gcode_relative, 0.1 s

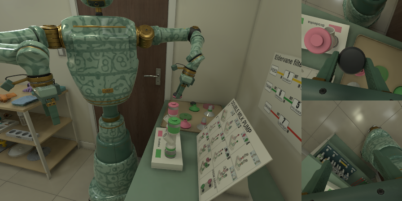R 420 -197 1091, 1 1 -100, -87 -50 -1, 80. L 253 375 1055, -14 -31 -94, -92 38 1, 49. Base. Camera 976 12 1366, -88 25 -40, 27 96 0

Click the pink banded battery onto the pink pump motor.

T2 G91 G1 X17.0 Y-9.3 Z4.4 A0.2 B0.2 C4.1 S38.7
